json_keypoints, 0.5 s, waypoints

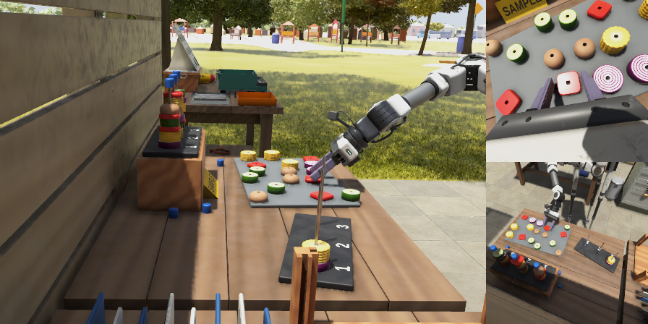R 726 -355 34, 63 -32 -71, -44 -90 1, 53. Base. Camera 1359 780 403, -34 -90 -26, -94 34 3
{"arm": {"points": [650.5, -316.6, 119.0, 742.6, -322.4, 34.1, 710.2, -387.5, 34.6]}, "base": [0.0, 0.0, 0.000]}

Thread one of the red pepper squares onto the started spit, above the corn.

{"arm": {"points": [650.6, -317.0, 113.3, 742.4, -322.3, 28.1, 710.3, -387.6, 28.6]}, "base": [-0.1, 0.1, 0.000]}
